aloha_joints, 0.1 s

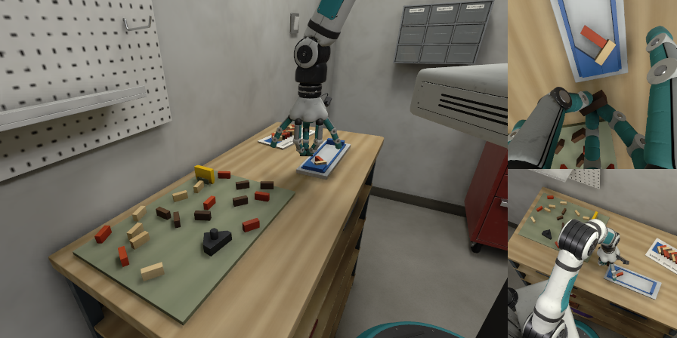R joints -41 38 116 1 26 -122, 410 307 908, 0 1 -100, -95 31 0, 11, tips 0 -13 147, 94 -30 143, 8 11 146, -8 11 146, -93 -31 143. Torso joints 785. Base. Camera -266 585 1207, 88 -16 -45, -20 -98 -3
[-0.715, 0.664, 2.016, 0.015, 0.457, -2.125, 0.07, 0.000, -0.013, 0.147, 0.094, -0.030, 0.143, 0.008, 0.011, 0.146, -0.008, 0.011, 0.146, -0.093, -0.031, 0.143, 0.785, 0.000, 0.000, 0.000]

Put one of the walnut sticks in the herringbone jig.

[-0.584, 0.667, 2.029, 0.012, 0.442, -2.445, 0.00, 0.000, -0.006, 0.144, 0.094, -0.030, 0.143, 0.009, 0.006, 0.145, -0.008, 0.006, 0.144, -0.093, -0.031, 0.143, 0.785, 0.000, 0.000, 0.000]
